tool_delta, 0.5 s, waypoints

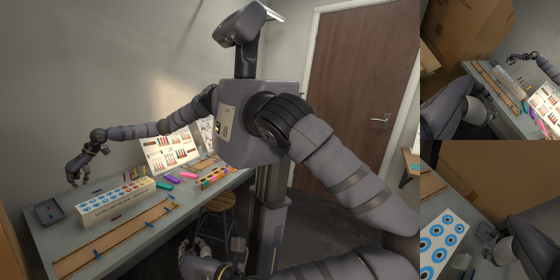R -564 456 737, -11 99 8, -63 -1 -77, 7, tips 15 31 125, 16 62 125, 7 44 74, -10 40 66, -21 40 59. L -47 451 426, -18 24 95, 98 -4 20, 6, tips 15 -32 125, 15 -62 125, 7 -44 74, -10 -40 66, -21 -39 59. Base. Camera 603, 0 32 95, 100 -1 0

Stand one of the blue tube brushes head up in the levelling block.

R464487527517504566501t500500500i500500500m500500499r500500500l500500499 L499496500500500500501t500500500i500500500m500500499r500500500l500500500 B500500500
